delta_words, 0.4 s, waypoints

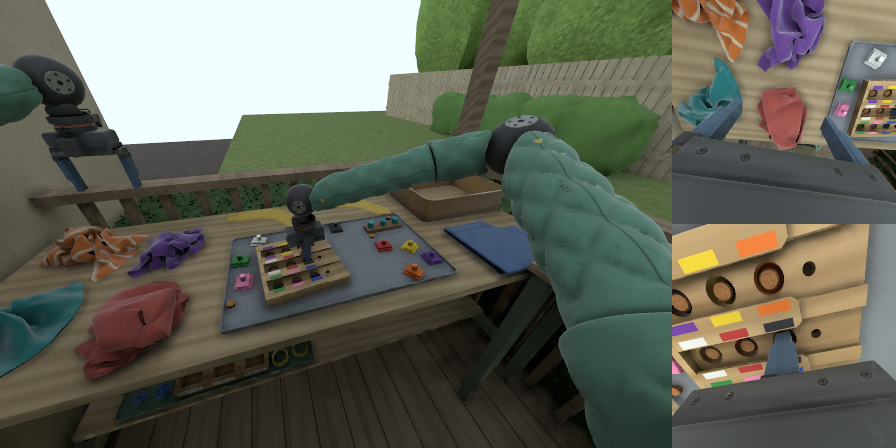R -93 479 557, 0 100 0, 92 0 39, 0. L -551 208 512, 0 100 0, 99 0 16, 110. Camera 1315, 0 53 85, 100 0 0

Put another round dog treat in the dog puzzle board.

R right 3 away 1 open 1 L right 0 tipaway 0
